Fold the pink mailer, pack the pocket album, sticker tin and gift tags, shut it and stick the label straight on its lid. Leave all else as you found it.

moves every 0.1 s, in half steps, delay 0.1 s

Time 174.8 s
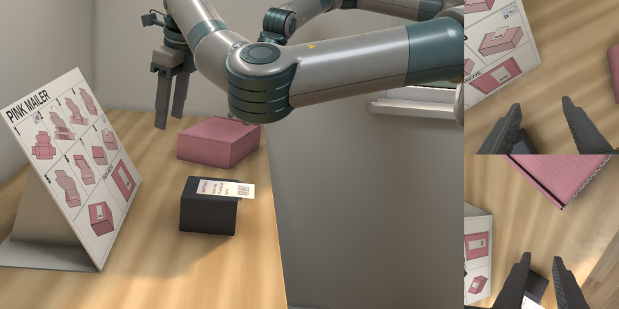C519 R511585558466584457590543512032e585504649 L472581527489598519539486591060e517539442

R524480415469454556500
R529490411470454557500e519588519
R531498408470454557500
R533502405470454557500
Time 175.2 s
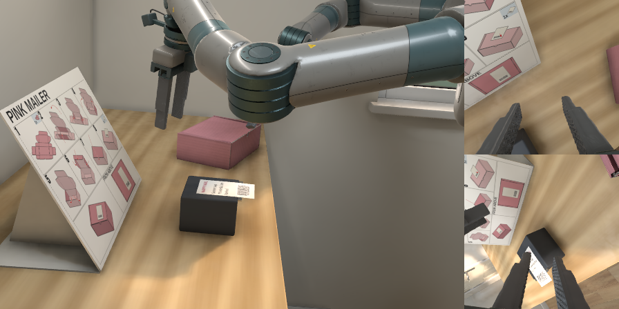C519 R515582543457560433564573524032e590517656 L472581528489598519539486591060e517539442

R535506406470454557500
R536506407470454557500e446488444
R538504408470454557500e437492431
R542504413473456554500e439512425
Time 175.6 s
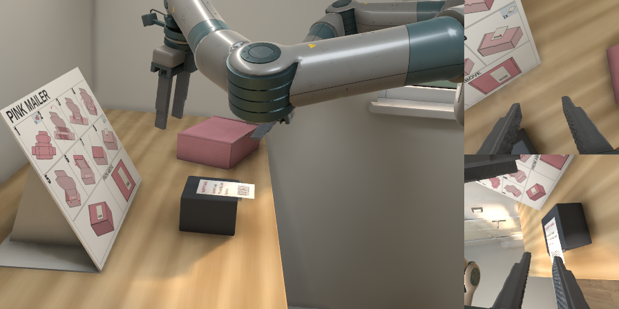C519 R520583527462532413528593523032e587525652 L472581528489598519539486591060e517539442

R533502441481468537500e459520445
R520500472
R509498494
hold
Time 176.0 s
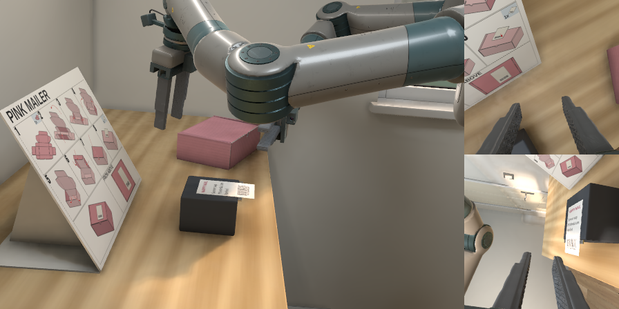C519 R524584517473516405504599515032e579527643 L472581527489598519539486591060e517539442

hold
hold
hold
R502498501
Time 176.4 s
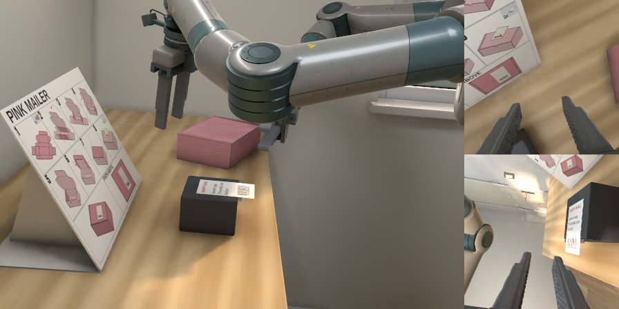C519 R524584517473516405504599515032e579527643 L472581527489598519539486591060e517539442

hold
R502498501
R502498501
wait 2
R500530496
R500564488
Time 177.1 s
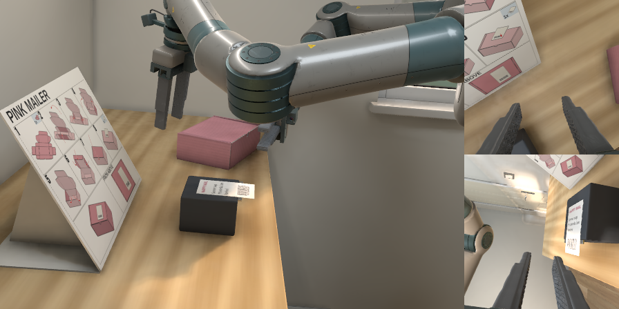C519 R524584517473516405504599515032e579527642 L472581527489598519539486591060e517539442

R499588480
R496588473
R489570455500498500500
R485548435
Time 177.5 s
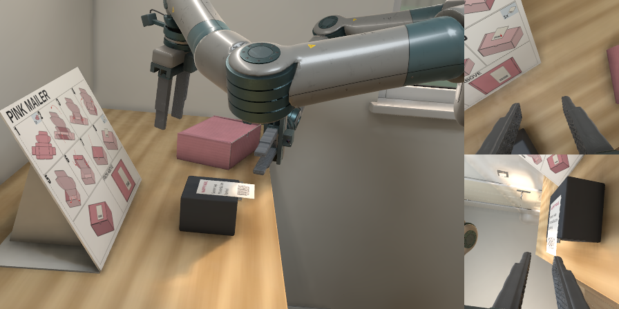C519 R523599513474516405504599515032e577537637 L472581527489598519539486591060e517539442

R485526431500500500500
R487514442
R492506461
R495502475
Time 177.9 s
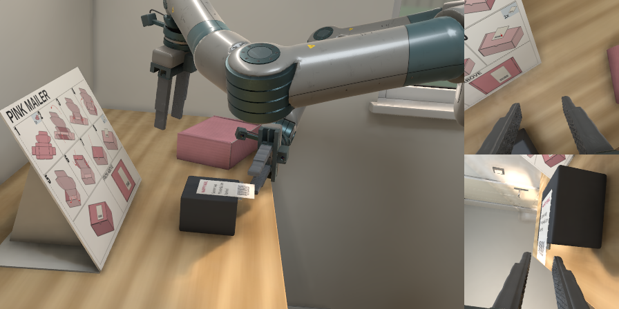C519 R520604502474515405504599515032e573544627 L472581527489598519539486591060e517539442

R499500487
hold
hold
R504498500500500500468
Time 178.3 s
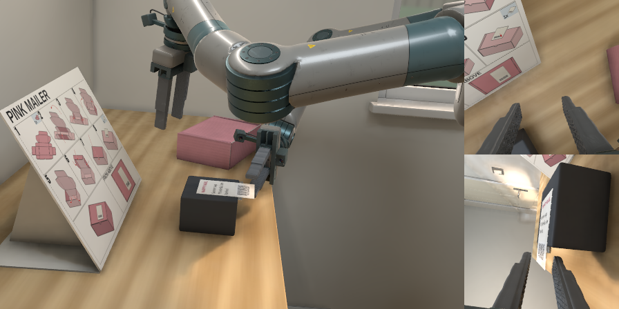C519 R519604499474516405504599515032e572546624 L472581527489598519539486591060e517539442

hold
hold
hold
hold
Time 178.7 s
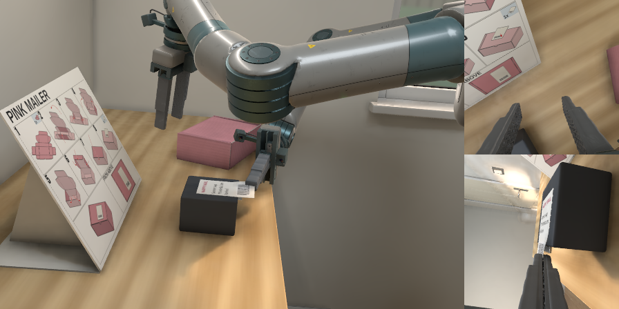C519 R519604499474515405504599515000e572545624 L472581527489598519539486591060e517539442

hold
R502486501 L509494527
R502474501 L516492553
R497456501 L522488573503502499500
R493446503 L521488578
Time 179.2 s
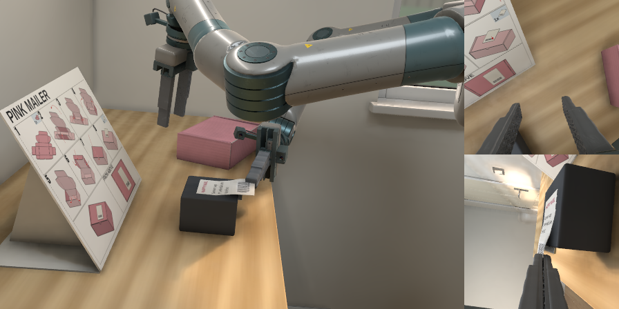C519 R519602499474516405504599515000e572544625 L473581533489598519539486591060e517539445

R489438502 L521488575
R487430501 L521490575
R490420501 L521490575e491492566
R496416509 L522490576503500499500e492490564
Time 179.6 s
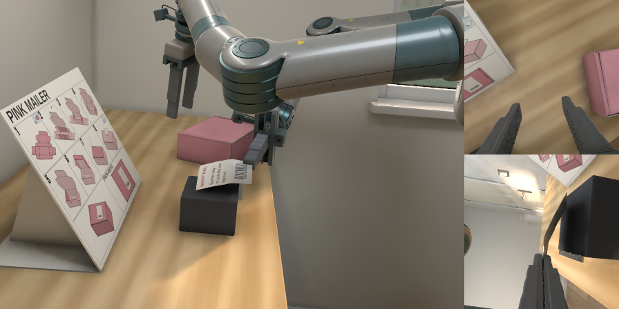C519 R517591499474516405505599515000e571537626 L477579546490597520540485591060e515539456

R500436548497504501500 L522488576
R502462594496508502500 L522488576
R502484627494510501500 L522488576
R501490639493512503500 L521488578502500501500
